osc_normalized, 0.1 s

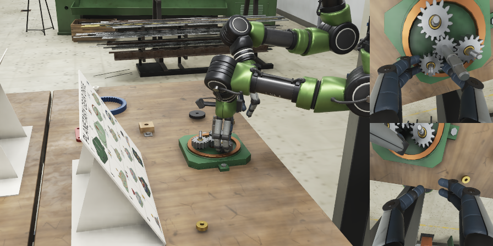R 277 -143 99, 0 1 -100, 26 -97 -1, 28, tips 0 -23 145, 12 22 147, -12 22 146. L 368 -37 46, 0 0 -100, -51 -86 0, 39, tips 0 28 145, 12 -29 147, -12 -27 146. Base. Camera 728 1075 622, -20 -89 -41, -98 21 0

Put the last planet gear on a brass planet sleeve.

[0.146, -0.051, -0.038, 0.001, 0.001, -0.037, 0.56, 0.000, 0.000, 0.000, 0.000, 0.000, 0.000, 0.000, 0.000, 0.000, 0.000, -0.002, 0.001, 0.000, 0.000, 0.000, 0.62, 0.000, 0.000, 0.000, 0.000, 0.016, -0.002, 0.000, 0.000, 0.000, 0.000, 0.000, 0.000]
